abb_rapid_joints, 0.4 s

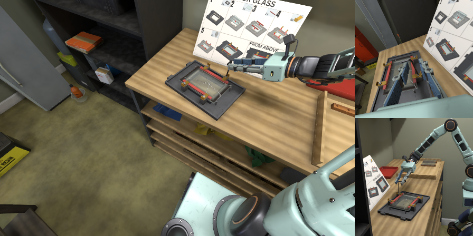R joints 18 26 16 112 74 60 -131, 533 215 1007, 20 88 -42, 98 -22 1, 34. Torso joints 271. Base. Head 30 58. Camera -20 170 1392, 46 27 -85, 51 -86 0
MoveAbsJ [17.5,25.9,16.2,112.0,73.7,60.5,-131.4], vmax, fine, tool0;
g_MoveTo 34.0;
Set_torso [270.9];
Set_base [0.0,0.0,0.0];
Set_head [30.4,58.1];

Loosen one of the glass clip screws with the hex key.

MoveAbsJ [11.0,16.0,12.0,107.6,58.5,57.3,-92.0], vmax, fine, tool0;
g_MoveTo 40.0;
Set_base [0.0,-0.1,0.0];
